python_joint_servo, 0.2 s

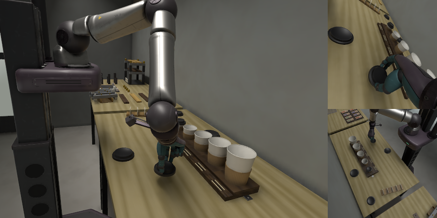R joints 40 73 -36 89 -102 -74 16, 321 -336 74, 0 0 -100, 67 74 0, 52, tips 15 14 124, 24 82 125, 6 82 125, -10 41 59, -21 40 53. Torso joints 876. Base. Camera 68 -852 448, 39 87 -30, 92 -39 7
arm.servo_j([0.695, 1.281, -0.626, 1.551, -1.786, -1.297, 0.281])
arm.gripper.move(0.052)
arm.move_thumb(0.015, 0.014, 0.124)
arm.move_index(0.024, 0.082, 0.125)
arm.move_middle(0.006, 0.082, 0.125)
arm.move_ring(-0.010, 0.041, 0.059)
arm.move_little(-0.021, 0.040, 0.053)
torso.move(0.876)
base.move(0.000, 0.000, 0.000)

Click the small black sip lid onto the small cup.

arm.servo_j([0.552, 1.188, -0.597, 1.666, -1.744, -1.235, 0.337])
arm.gripper.move(0.038)
arm.move_thumb(0.015, 0.022, 0.123)
arm.move_index(0.023, 0.079, 0.125)
arm.move_middle(0.006, 0.078, 0.124)
arm.move_ring(-0.011, 0.042, 0.058)
